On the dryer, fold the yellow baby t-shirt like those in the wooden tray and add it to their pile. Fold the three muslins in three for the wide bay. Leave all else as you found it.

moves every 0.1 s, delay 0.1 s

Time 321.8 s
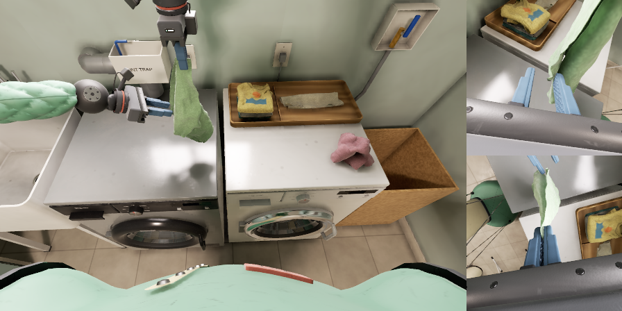C557 R472586373500600499501501600002e558450324 L453631381579553532537500407029e319553289 E500556

L510504502
L510504502
L509503501
L507502500
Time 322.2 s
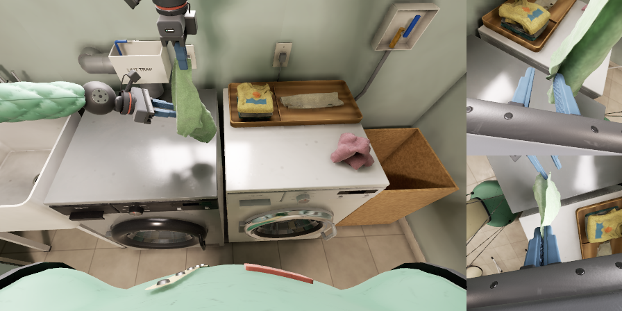C557 R472586373500600499501501600002e558450324 L456633382579553532537500407029e321554293 E500556

L505501500
hold
hold
hold
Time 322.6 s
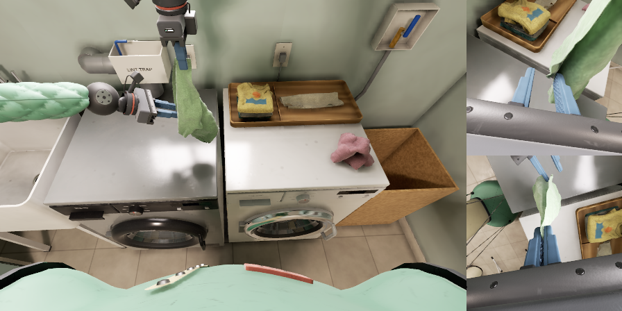C557 R472586373500600499501501600002e558450324 L457634383579553532537500407029e322554295 E500556

hold
hold
hold
hold
hold
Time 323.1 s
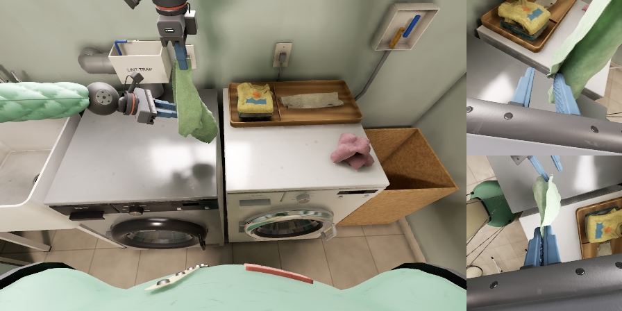C557 R472586373500600499501501600002e558450324 L457634383579553532537500407029e322554295 E500556

hold
hold
L501497500
L500496502
L499496504
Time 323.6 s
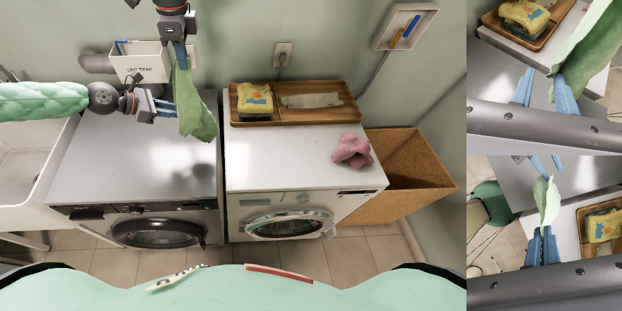C557 R472586373500600499501501600002e558450324 L456634383579553532537500407029e322554295 E500556

L499496505
L500497503
L501499501
L504500499
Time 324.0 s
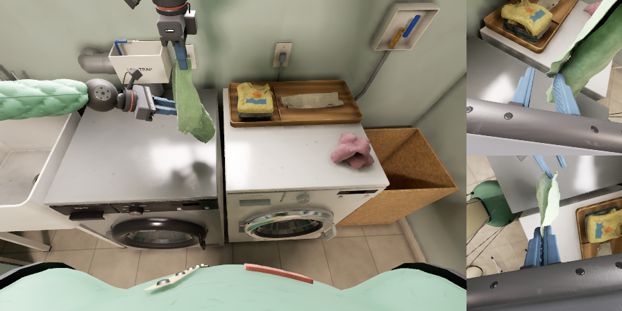C557 R472586373500600499501501600002e558450324 L456634385579553532537500407029e322555295 E500556

L506500498
hold
hold
hold
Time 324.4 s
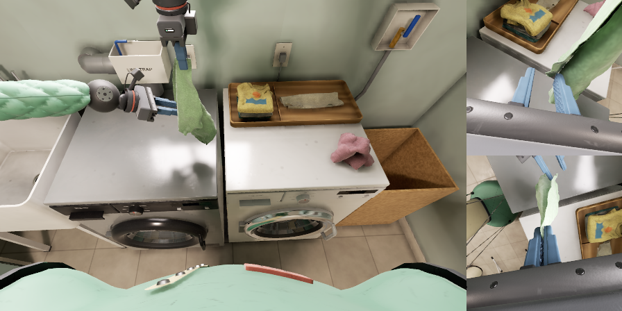C557 R472586373500600499501501600002e558450324 L457634385579553532537500407029e322555296 E500556

hold
hold
L503499497500500501491
L504499495500500501483
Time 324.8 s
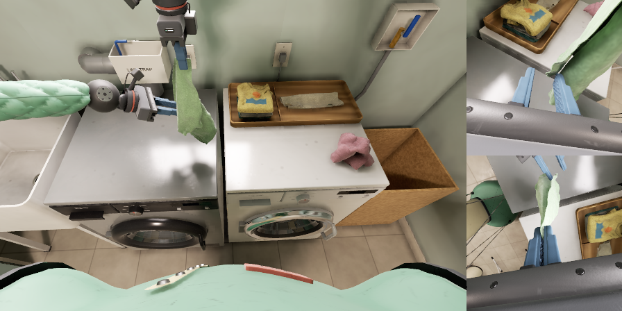C557 R472586373500600499501501600002e558450324 L457634385579553532537500407029e323555296 E500556

L505498494500500500500
L505498494
hold
hold
